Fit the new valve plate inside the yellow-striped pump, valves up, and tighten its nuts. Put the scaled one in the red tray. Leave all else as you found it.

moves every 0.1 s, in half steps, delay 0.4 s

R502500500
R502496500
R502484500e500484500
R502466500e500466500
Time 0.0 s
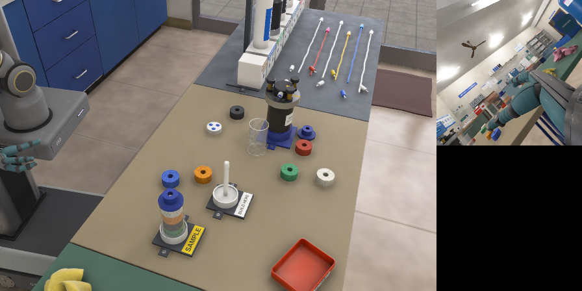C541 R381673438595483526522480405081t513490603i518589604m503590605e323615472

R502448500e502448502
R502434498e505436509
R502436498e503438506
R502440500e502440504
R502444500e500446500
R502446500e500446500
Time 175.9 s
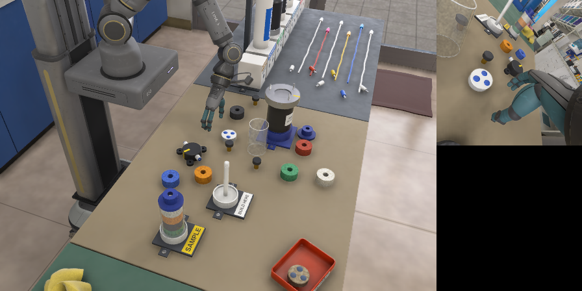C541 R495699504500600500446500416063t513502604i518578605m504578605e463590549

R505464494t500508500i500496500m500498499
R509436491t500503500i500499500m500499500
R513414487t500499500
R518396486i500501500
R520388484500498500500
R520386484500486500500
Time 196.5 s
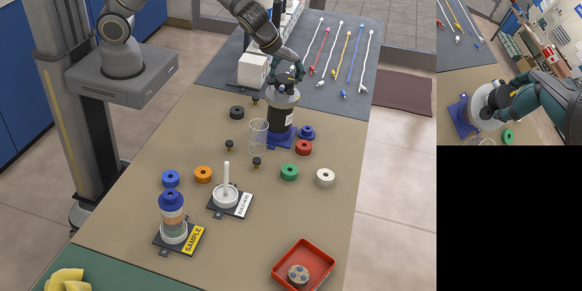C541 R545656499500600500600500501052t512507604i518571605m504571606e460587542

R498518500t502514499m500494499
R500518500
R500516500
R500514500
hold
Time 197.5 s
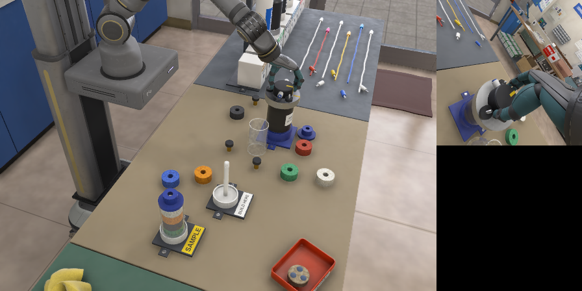C541 R545663499500600501600500500052t513507605i518571605m503571605e461588541

Rt500503500i500498500m500498500
R500500500t500499500i500501500m500501500
Rt500499500i500501500m500501500
Rt500498500i500502500m500502500
Rt500498500i500502500m500503500
Rt500494500i500506500m500507500
Rt500495500
Rt500497500
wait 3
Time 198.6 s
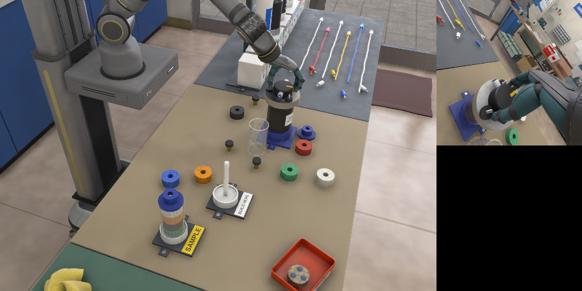C541 R545663499500600501600500500062t513501605i518576606m503576606e461589541

R500496498
R500484498
R502472502
R511466523
R519474546500498500500
R512504574497490492500
R494536588494478481500e468476517
R470566591491464475500e460472498
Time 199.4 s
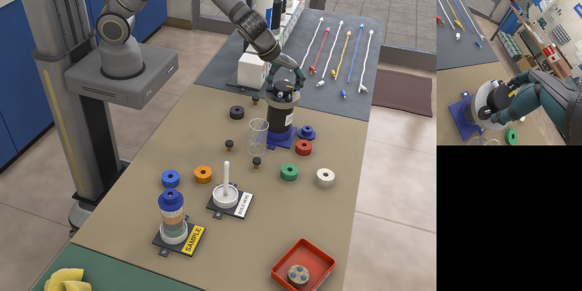C541 R545661499500600501600500500066t513500605i518578606m503579606e461588542

R454580589491452475500e468478484
R447586583490444483500e486490480
R447588581493440493500
R449588581495438506500
R451588581498440518500
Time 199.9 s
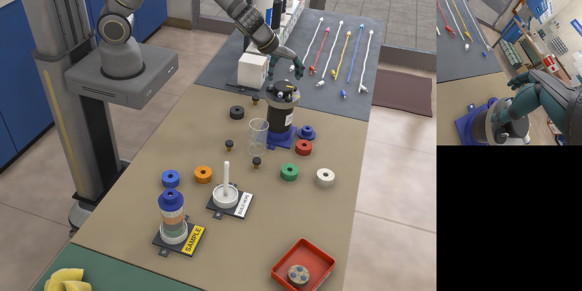C541 R546663513509600498599492511067t513500605i518578606m503579606e456584545

R453582575499448526500
R460572566501458528500
R473560543500474520500
R485546523501488512500
R495530508
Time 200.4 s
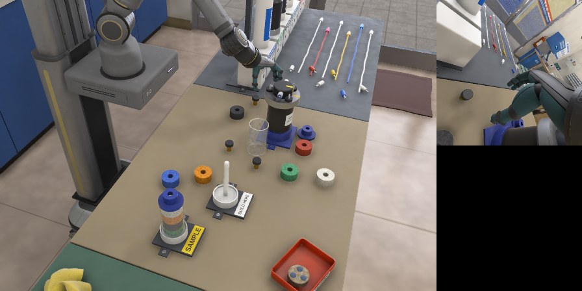C541 R535682531513599499586489551067t513500605i518578606m503579606e457585542

R498516502
R500508500
hold
hold
hold
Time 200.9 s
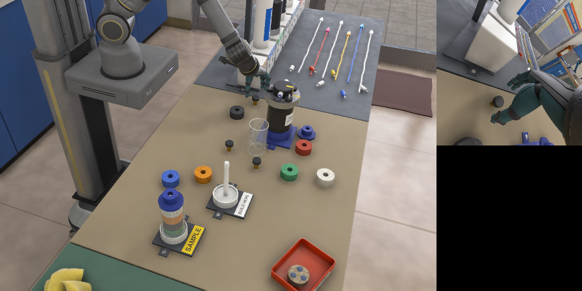C541 R530694540500600500575500566067t513500605i518578606m503579606e463590544

hold
R500508496t500505500i500496500m500495500
R500516496
R500522496i500496500
R500522498t500504500i500496500m500495500
R500518500t500504500i500496500m500495500
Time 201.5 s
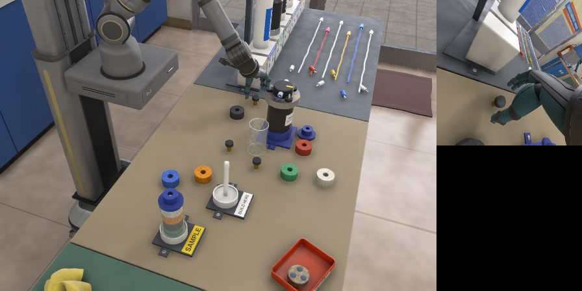C541 R530695540500600500575500566066t513500605i518578606m503579606e464591544

R500512500t500504500i500496500m500495500
Rt500504500i500496500m500495500
Rt500504500i500496500m500495500
Rt500504500i500495500m500495500
Rt500504500i500495500m500494500
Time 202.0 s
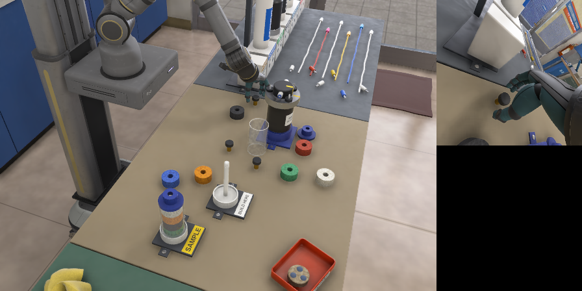C541 R530699540500600500575500566053t513506605i518572606m503571606e466593543

Rt500504500i500495500m500494500
Rt500504500i500495500m500494500
Rt500504500i500494500m500494500
Rt500504500i500494500m500494500
Rt500504500i500494500m500494500
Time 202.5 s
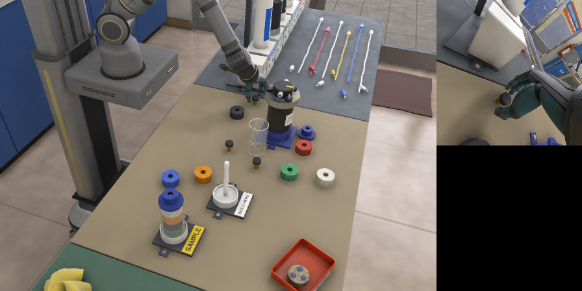C541 R530700540500600500575500566040t513512605i518565606m503564606e466594542

Rt500505500i500494500m500494500
Rt500505500i500494500m500494500
Rt500505500i500494500m500494500
Rt500503500i500494500
Rt500500499i500494500m500499499
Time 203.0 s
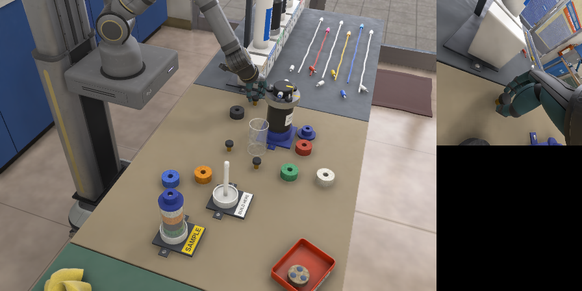C541 R530700540500600500575500566026t513517605i518557606m503555606e466594542

Rt500505499i500497499m500497498
R500498498t501511498i500496498m500496498
R500494498t501516497i499494497m500495498
R500486498t501513498i499495498
R498476500i499494498
